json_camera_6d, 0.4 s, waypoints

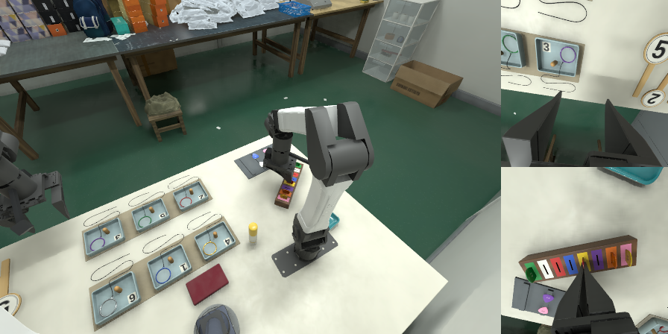R 138 46 770, 1 68 73, -39 68 -62, 0. L -520 143 568, -3 63 77, -86 38 -35, 75. Camera 644, 0 -68 -74
{"right": {"position": [0.138, 0.046, 0.770], "rotation": [0.920, 0.281, -0.274, -0.392, 0.677, -0.623], "gripper": 0.000}, "left": {"position": [-0.520, 0.143, 0.568], "rotation": [0.513, 0.673, -0.533, -0.858, 0.380, -0.346], "gripper": 0.075}}

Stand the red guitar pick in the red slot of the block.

{"right": {"position": [0.146, 0.013, 0.759], "rotation": [0.921, 0.275, -0.275, -0.389, 0.674, -0.628], "gripper": 0.000}, "left": {"position": [-0.520, 0.143, 0.568], "rotation": [0.512, 0.673, -0.533, -0.858, 0.380, -0.346], "gripper": 0.075}}
